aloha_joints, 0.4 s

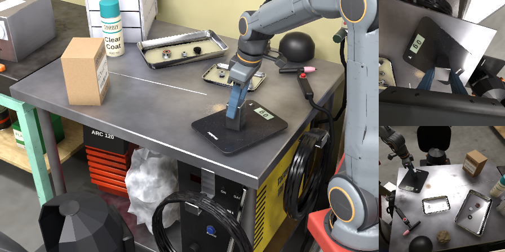R joints 81 4 120 10 47 -43, 201 -477 80, 15 -15 -98, 69 72 0, 43. Torso joints 474. Camera 679 710 916, -23 -79 -57, -95 30 -3
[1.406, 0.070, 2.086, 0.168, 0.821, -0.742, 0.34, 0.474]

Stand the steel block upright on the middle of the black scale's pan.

[1.407, 0.071, 2.085, 0.168, 0.822, -0.744, 0.26, 0.474]
